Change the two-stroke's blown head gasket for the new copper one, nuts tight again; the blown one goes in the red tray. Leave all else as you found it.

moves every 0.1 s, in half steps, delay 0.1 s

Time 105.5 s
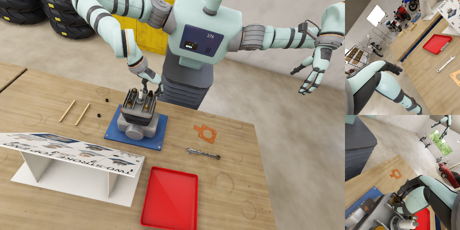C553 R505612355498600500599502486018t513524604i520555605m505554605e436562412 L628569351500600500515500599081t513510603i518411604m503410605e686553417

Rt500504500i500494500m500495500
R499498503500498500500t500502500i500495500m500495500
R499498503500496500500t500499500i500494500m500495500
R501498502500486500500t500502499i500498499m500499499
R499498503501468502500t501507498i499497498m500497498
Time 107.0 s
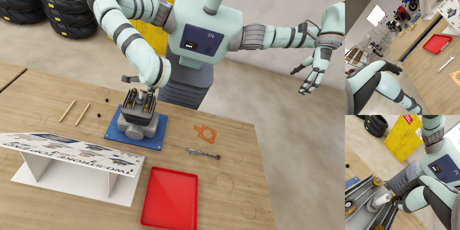C553 R505612355501600499504501600007t513529604i521548605m505550606e463554387 L628569351500600500515500599081t513510603i518411604m503410605e686552418

R498496501500396504500
R498496501499396503500
R498496501501394502500
R498496501502394504500
R500496500501396506500
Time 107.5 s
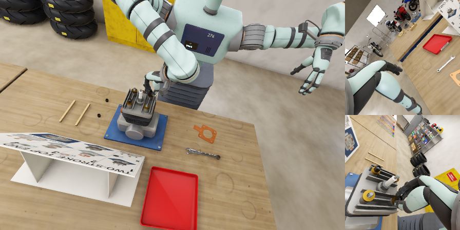C553 R505612355499600501418499557006t513530604i520548605m505549605e475541387 L628569351500600500515500599081t513510603i518411604m503410605e686552418

R501496502500396509500
R499496503500396509500
R499496503498398510500
R499498503496398506500
R497498503499398503500
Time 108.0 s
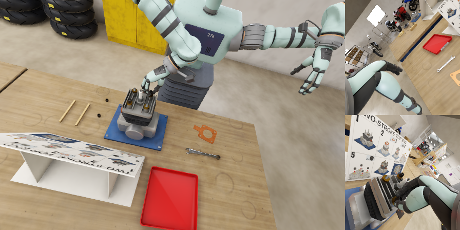C553 R505611355492600496408491461006t512529604i520547605m505549605e473532394 L628569351500600500515500599081t513510603i518411604m503410605e686552418

R496496502502398499500
R496498502505398498500
R496498502509398496500
R496496500509404496500
R496496500503442497500
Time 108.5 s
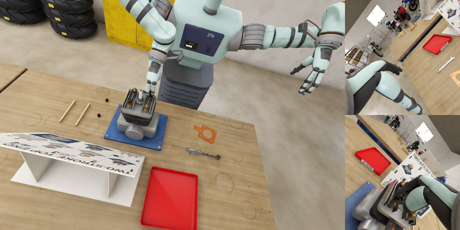C553 R505612355498600495493495400006t513529604i520546604m505549605e446537414 L628569351500600500515500599081t513510603i518411604m503410605e686552418

R497496499501482497500
hold
hold
R498498501497504499500t500508498i499499500m500496498
Rt500503499i500499500m500499499
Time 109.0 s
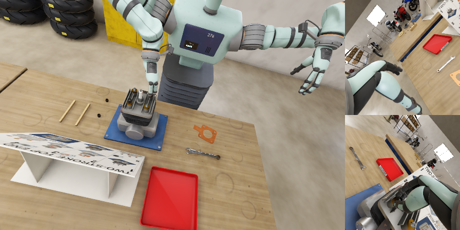C553 R505611355500600496511496401006t513529604i520546604m505548605e444538416 L628569351500600500515500599081t513510603i518411604m503410605e686552418

R498498501495504498500t500499500i500501500m500501500
R498498501495506498500t500499500i500501500m500501500
R499498503496516500500t500499500i500502500m500502500
R499498503494532501500t500498500i500503500m500503500
R501498502488564503500t500495500i500507500m500506500
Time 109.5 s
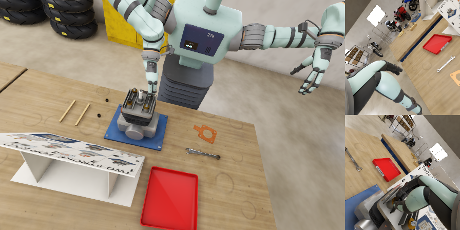C553 R504611355500600491500491400010t513526605i520548605m506550605e446538414 L628569351500600500515500599081t513510603i518411604m503410605e686552418

R503498503483594505500t499495500i500507500m500506500
R505498502485606506500t499497500
R505498502492608506500
R503496501500610500500
R498496501505610491500i500501501
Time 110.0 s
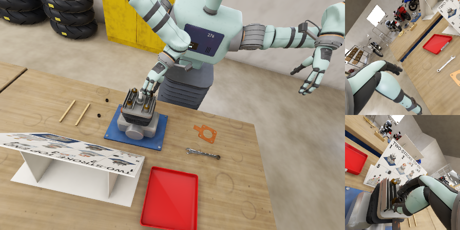C553 R505612354486598486429480432021t513522605i520556605m506556605e468532396 L628569351500600500515500599081t513510603i518411604m503410605e686552417

R496498502505610482500
R495498502502608479500
R495498502499608483500
R496498502496606486500t500501500
R499498503494606492500
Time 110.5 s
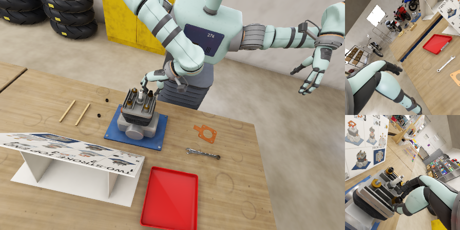C553 R504611355495600501405495530022t512521605i520557606m506557605e476540387 L628569351500600500515500599081t513510603i518411604m503410605e686552418

R499498503496606495500
R497498503497608497500
R495500504497608497500
R497500503497606497500
R497498503496606500500
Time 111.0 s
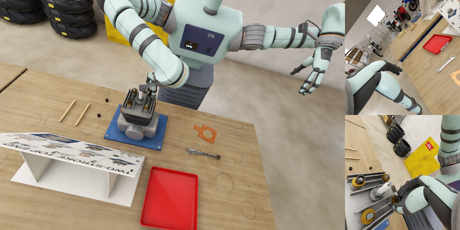C553 R505611355500600499478501598022t513522605i520557606m506557605e466553386 L628569351500600500515500599081t513510603i518411604m503410605e686552418

R497498503494608501500
R499498503494608501500
R499498503496608500500
R499498503497608499500
R499498503498608496500
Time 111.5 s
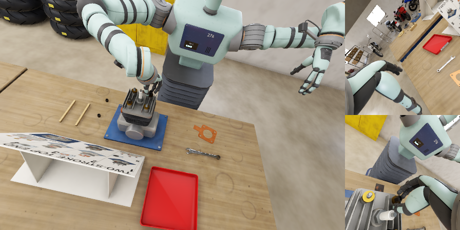C553 R504611355495600497580506560022t513522605i520557606m506557605e444569398 L628569351500600500515500599081t513510603i518411604m503410605e686552418

R499498503499608494500
R501498502497608493500
R501496502495604493500
R502496504495578493500
R502496504496548495500
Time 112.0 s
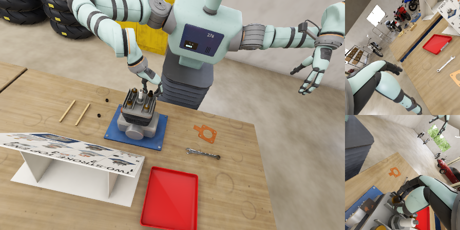C553 R504612355497600501596503471022t513522605i520557606m506557605e434571413 L628569351500600500515500599081t513510603i518411604m503410605e686552418

R501498502498536496500
R501498502499536498500
R502498504498536501500e496506506
R502496504497532499500e497552497
R501496502499518498500e499558492
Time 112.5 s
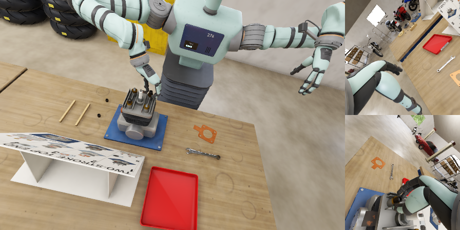C553 R504612355500600500576500435022t513522605i520557606m506557605e432570418 L628569351500600500515500599081t513510603i518411604m503410605e686552417

R498498501500506500500
hold
hold
Rt500504500i500495499m500497500
R500498504500498500500t500505500i500493499m500496500
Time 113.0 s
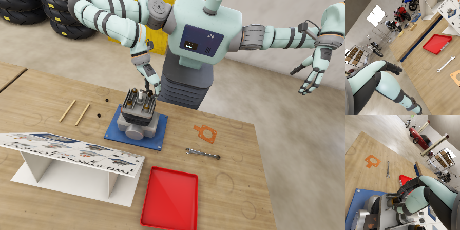C553 R504611355500600500570500429020t513523605i520556606m506556605e431577417 L628569351500600500515500599081t513510603i518411604m503410605e686553417

Rt500505500i500494500m500496500
R499496503500498500500t500505500i500496500m500496500
Rt500505500i500495500m500496500
R501498502500496500500t500500499i500494500m500496500
R501498502500486500500t500499500i499500500m500495501
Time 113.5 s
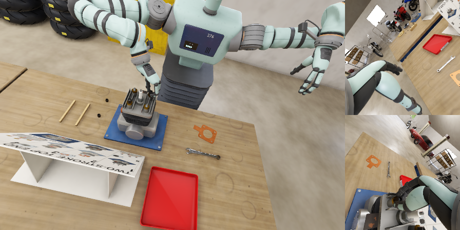C553 R504611355500600500571500430009t513528605i521549606m506550605e431577417 L628569351500600500515500599081t513510603i518411604m503410605e686553417

R500498500500468500500t500503499i499499499m499500500
R498498501501436502500t501509498i499497499m500499499
R499498503502408504500t501513497i499495499m500498498
R501498502501394506500t500513496i499493498m500496498
R503496501501390506500
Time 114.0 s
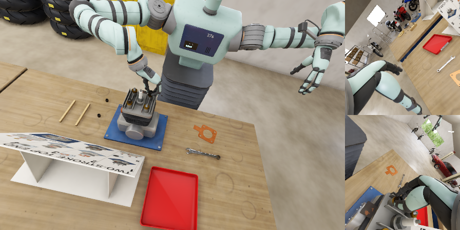C553 R504612355498600500598502480006t514530605i520548606m505549605e434579412 L628569351500600500515500599081t513510603i518411604m503410605e686553417

R503496501500390504500
R503498501500390504500m500495498
R501496502499392503500t499511497
R501496502501392502500
R501498502503390501500
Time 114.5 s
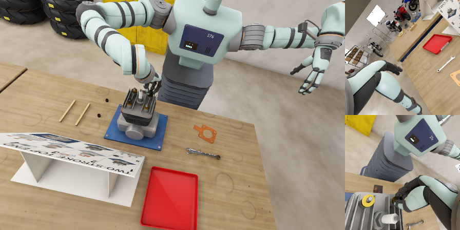C553 R504611355498600496557504582006t514529605i520547606m506549605e450570392 L628569351500600500515500599081t513510603i518411604m503410605e686553417

R501496502504390500500
R501496502504392500500
R501496502503392503500
R501496502502392504500
R501496502500390504500
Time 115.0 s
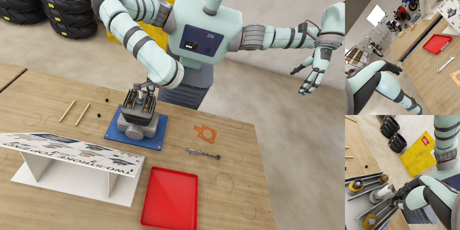C553 R504611355501600500468501595006t514530605i520547606m506549605e465556386 L628569351500600500515500599081t513510603i518411604m503410605e686553417

R501496502500390504500
R499496503500390504500
R499496503501390506500t498510496
R499496503501390508500
R499496503500392511500e488472523
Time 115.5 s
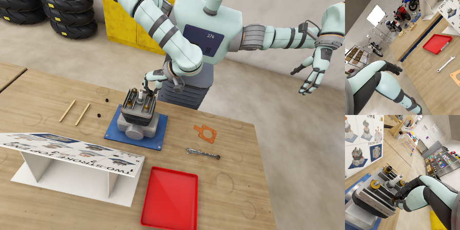C553 R505611355497600500402497518006t513530605i520547606m506550605e473541388 L628569351500600500515500599081t513510603i518411604m503410605e686553417

R500496504498392510500
R498496505497392508500
R497496503497392503500
R497498503500392500500t501511497i499496499m499494497
R495498502503392497500
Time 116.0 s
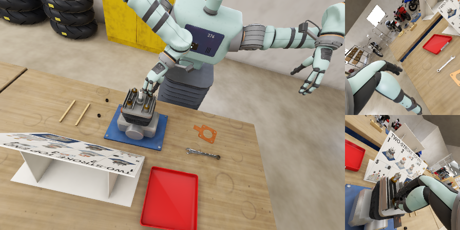C553 R505611355493600493436490424005t511530604i520546605m506550605e463535398 L628569351500600500515500599081t513510603i518411604m503410605e686553417

R495496502509392496500
R496496500509400496500
R496496500503440497500
R496496500499480498500
hold
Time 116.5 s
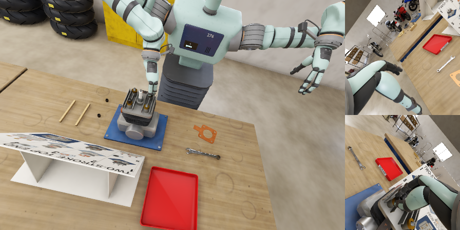C553 R505611355500600496510496401005t513530605i520546606m505549605e442543415 L628569351500600500515500599081t513510603i518411604m503410605e686553417

hold
R497498499499504498500t499508497i499497498m500496498
R498498501497504497500t500503499i500499499m500499499
R496496502495504498500t500499500i500501500m500501500
R496496502495506498500t500499500i500502500m500502500
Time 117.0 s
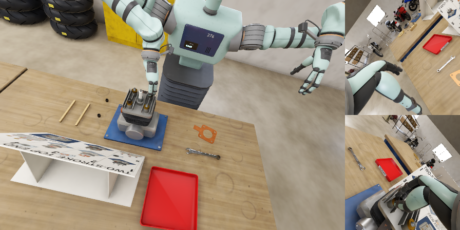C553 R505611355500600494509494401007t513529605i520547605m505550605e441543416 L628569351500600500515500599081t513510603i518411604m503410605e686552417

R498498501493516499500t500499500i500502500m500502500
R499498503492532501500t500498500i500503500m500503500
R502498504488564503500t500495499i500507500m500506500
R503500503485594505500t499494499i500508500m500506500
R504498500487606506500t499496500m500503500e621462403
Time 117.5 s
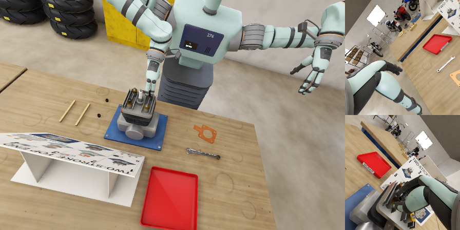C553 R504611355494599485462484409019t513523604i520554605m505556605e452539404 L627569351500600500515500599081t513510603i518411604m503410605e686552417

R504496500492610506500
R503496501500610500500
R498496501505610491500t500501500
R496496502505610482500
R496498502502608479500
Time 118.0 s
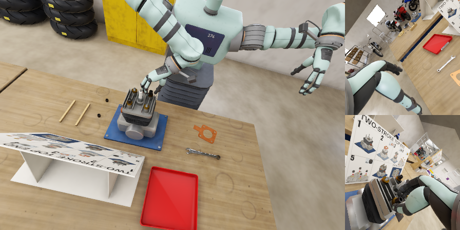C553 R505611355487599496403486478022t512522605i520557605m505556605e472537391 L628569351500600500515500599081t513510603i518411604m503410605e686552417

R496498502499608483500e498542477
R496498502497608488500
R497498503496606491500
R497498503496606495500
R497498503497606497500e461564495
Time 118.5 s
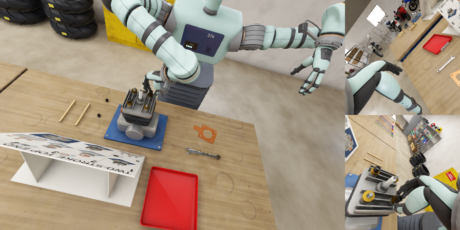C553 R505611355500600500432500574022t513522605i520557605m505556605e471548385 L628569351500600500515500599081t513510603i518411604m503410605e686552418

R497500503497606497500
R496500502497608499500
R497498503496608500500
R498500505494606501500e441592530
R500498504494608501500
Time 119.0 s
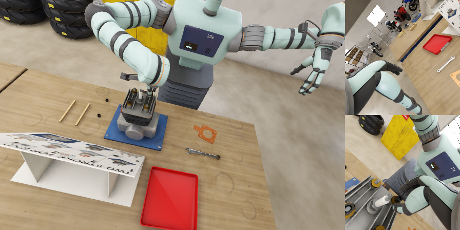C553 R505611355498600497530503595022t513522605i520557605m505556605e457568387 L628569351500600500515500599081t513510603i518411604m503410605e686553417

R499498503496608500500
R499500503497608499500
R500498500498608496500
R500498500499608494500e468566551
R501498502499608494500
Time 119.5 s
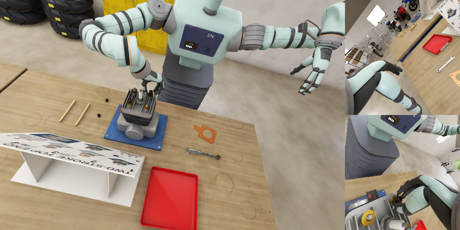C553 R504611355495600499597505522022t513522605i520557605m505556605e443589399 L628569351500600500515500599081t513510603i518411604m503410605e686553418

R501498502498608495500
R499496503498608495500
R499496503498602495500e489526529
R501496502498562495500
R503496501498520496500
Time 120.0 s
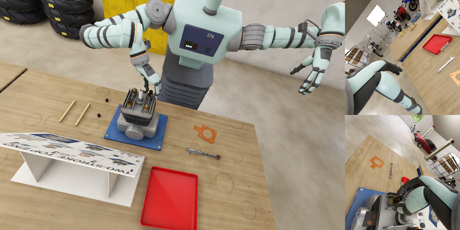C553 R504611355500600500573500431022t513522605i520557605m505556605e437600412 L628569351500600500515500599081t513510603i518411604m503410605e686553417

hold
hold
R500498504501496502500t500503500i500497500m501498500
R500498504501494502500t500506500i500494500m501496500
hold
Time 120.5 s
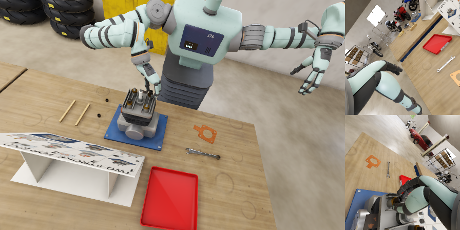C553 R504611355500600500571500430019t513523605i520556606m505555605e437601412 L628569351500600500515500599081t513510603i518411604m503410605e686553417

R501498502500496500500t500505500i500494500m500496500
Rt500505500i500494500m500496500
R499498503500496500500t500500499i500494500m500496501
R499498503500486500500t500500499i499493499m500495500
R500498500501470502500t500504499i499498499m500499499
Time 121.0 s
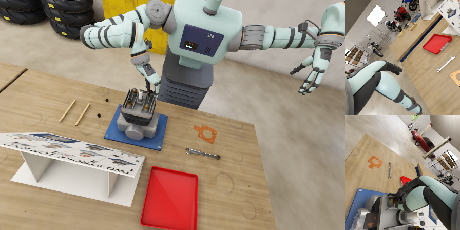C553 R504611355500600500575500433009t513527605i521548606m506550606e437601412 L628569351500600500515500599081t513510603i518411604m503410605e686553417

R501498502502436504500t501509498i499497498m499498498
R499498503502406504500t501513497i499496498m499498498
R498498501502394504500t500514496i499495498m500496498
R500496500500392504500
R503496501500392504500t499511496
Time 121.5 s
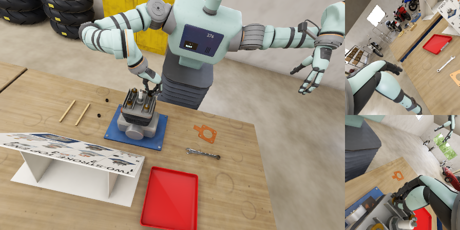C553 R504611355497600500600503503005t514530604i521547605m505549605e440595405 L628569351500600500515500599081t513510603i518411604m503410605e686553417

R503498501500392504500i498494498
R501496502499390503500
R501496502502390499500
R501496502504392498500
R501496502504392498500
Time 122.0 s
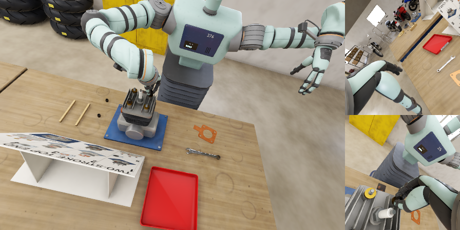C553 R504611355499600497538503593006t514530604i520547605m506549605e454573389 L628569351500600500515500599081t513510603i518411604m503410605e686553417

R503496501504392500500
R503496501503392503500
R501496502502392504500
R502496504501390502500t498510497m499495498
R502496504502390504500
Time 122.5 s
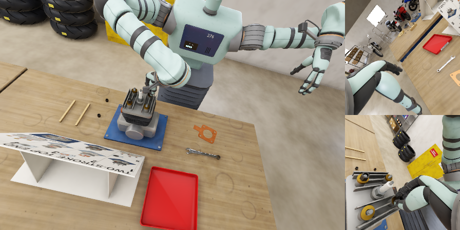C553 R504611355501600500439500579006t514530604i520547606m506550605e469551385 L628569351500600500515500599081t513510603i518411604m503410605e686553417

R500496504500390504500e522454510
R502496504501390506500
R500496504501392508500
R500496504500392511500e488472523
R500496504498392510500
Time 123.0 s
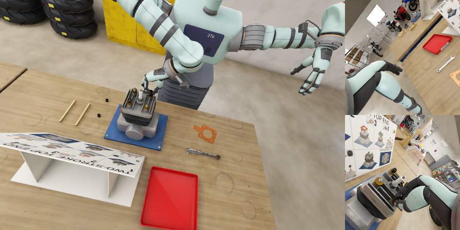C553 R505611355495600500400495497006t513530604i520547605m505550605e472541388 L628569351500600500515500599081t513510603i518411604m503410605e686553418

R498496505497390508500
R496498506498390505500
R495498504500392500500
R495496502505392496500i499496499
R495498502509390496500
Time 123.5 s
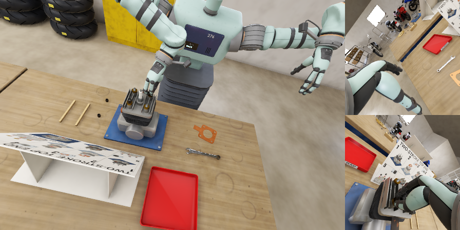C553 R505611355495600493453491412005t512530605i520546605m505550605e457538401 L628569351500600500515500599081t513510603i518411604m503410605e686553417

R496498500507398497500
R496496500503438497500
R496496500501480497500
hold
hold
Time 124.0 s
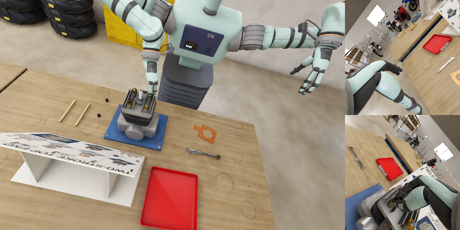C553 R505611355500600496510496401006t513529605i520546606m505549605e440545416 L628569351500600500515500599081t513510603i518411604m503410605e686553417

R496498502497500499500t498509497i499497498m500496498
R496498502495502498500t499503499i500499499m500499499
R498498501493502499500t500499500i500501500m500501500
R498498501494504501500t500499500i500501500m500502500
R497498503496516500500t500499500i500502500m500502500
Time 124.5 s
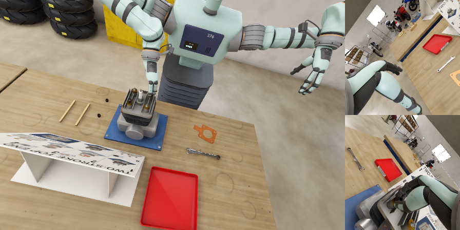C553 R505611355500600493509493401008t513527605i520547605m505550605e440546416 L628569351500600500515500599081t513510603i518411604m503410605e686553417

R499498503493532499500t500498500i500503500m500503500
R502498504487564501500t500495499i500507500m500506500
R502498504483594505500t500493499i500509500
R505496502485606506500t500496500i500506500
R507496501492610506500
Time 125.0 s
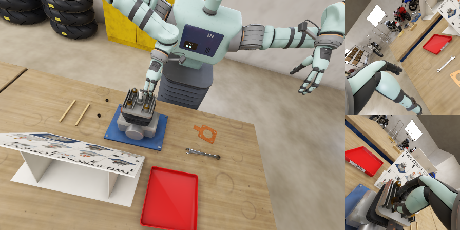C553 R504611355490598485444482419022t513521604i520556605m505556605e457540399 L628569351500600500515500599081t513510603i518411604m503410605e686553417

R504496500500610500500t500501500
R500496500505610491500
R496498502506608484500
R494498501503608481500
R495498502497608484500
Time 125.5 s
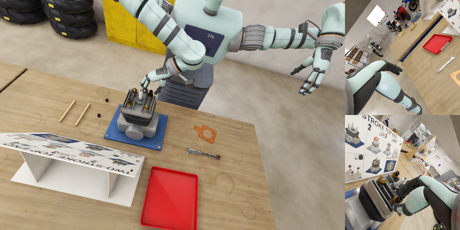C553 R505611355490600499401490498022t513522604i520557605m505557605e472541388 L628569351500600500515500599081t513510603i518411604m503410605e686553417

R497498503496608486500
R499498503496608491500
R496498502496606495500
R497498503497606497500
R497500503497608499500e454580500
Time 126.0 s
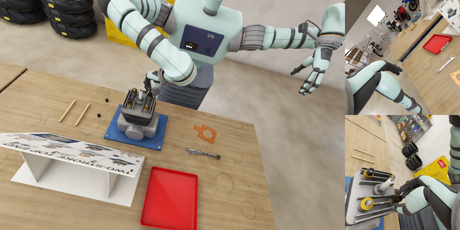C553 R505611355500600500449500586022t513522604i520557605m505557605e469553385 L628569351500600500515500599081t513510603i518411604m503410605e686553417

R497500503496606500500
R497500503496606500500
R497500503494608501500
R499498503494608501500e455606533
R499498503496608502500
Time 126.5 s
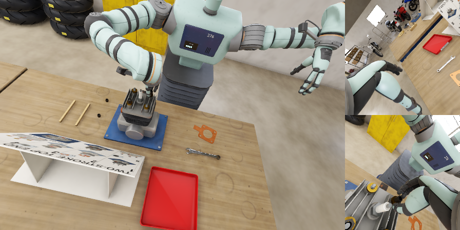C553 R505611355497600496549505587022t513522604i520557605m505557605e454577389 L628569351500600500515500599081t513510603i518411604m503410605e686553418

R499500503498608501500
R501498502498608496500
R501498502499610494500e487586545
R499498503501610493500
R499498503499608494500e497566538
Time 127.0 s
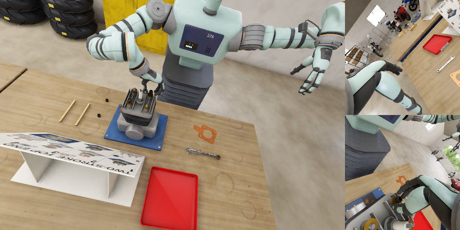C553 R504611355497600499600503501022t513522604i520557605m505557605e446602400 L628569351500600500515500599081t513510603i518411604m503410605e686553417

R499498503498608495500
R499496503498600496500
R501496502500560496500
R501498502499520498500
R501498502
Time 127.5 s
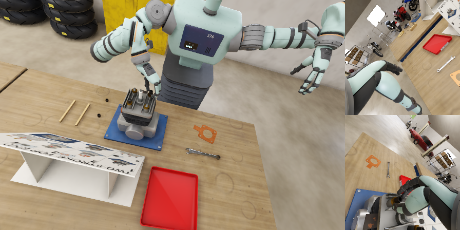C553 R504611355501600499570499429022t513522604i520557605m505557605e445614408 L628569351500600500515500599081t513510603i518411604m503410605e686553417

hold
Rt500502500i500497500m500498500
R499498503502492499500t500504500i500495500m500496500
R499498503502486499500t500504500i500495500
R499496503500490500500t500504500i500494500m500496500
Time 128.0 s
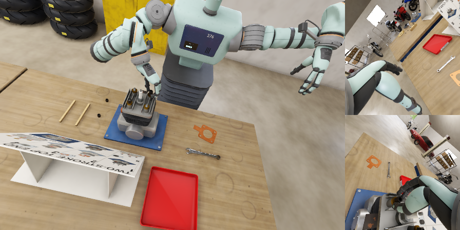C553 R504611355500600500573500431017t513524604i520553605m505554605e445614408 L628569351500600500515500599081t513510603i518411604m503410605e686553417

R501496502500496500500t500504500i500494500m500496500
R501498502500498500500t499504500i500494500m500496500
R499498503500496500500t499499500i500494499m500496500
R499498503500484500500t500499500i500499500m500496501
R499498503501468502500i499500499m500498500
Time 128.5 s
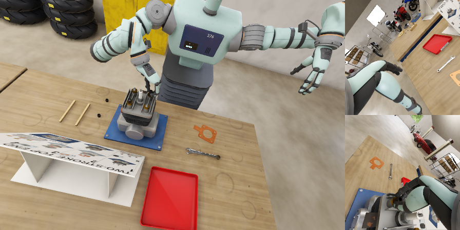C553 R504611355500600500577500436009t513526605i521547606m505549605e445613407 L628569351500600500515500599081t513510603i518411604m503410605e686553417

R499498503502438504500t500506499i499496499m500499499e504482483
R499498503502408504500t501510497i499494498m500498498
R501496502502394504500t501513497i498492498m500496498
R501496502500394504500m500496498
R501496502497394503500t500511497
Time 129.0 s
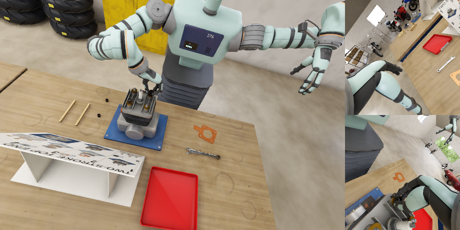C553 R505611355497600500600503508006t513528605i520546606m505548605e446605402 L628569351500600500515500599081t513510603i518411604m503410605e686553417

R501496502497392503500e522420455
R498496501501392502500
R500496500502394499500
R500496500502394499500
R500496500504392498500
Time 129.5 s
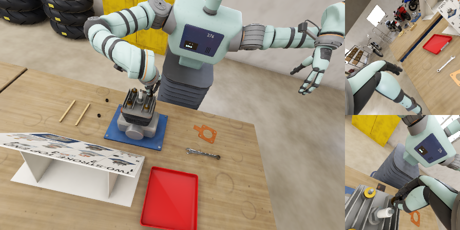C553 R504611355499600497545503589006t514529605i520547606m505548605e452582390 L628569351500600500515500599081t513510603i518411604m503410605e686553417

R500496500504392500500
R503496501501392502500e566392482
R501496502499392503500
R501496502502392504500
R501496502502392504500
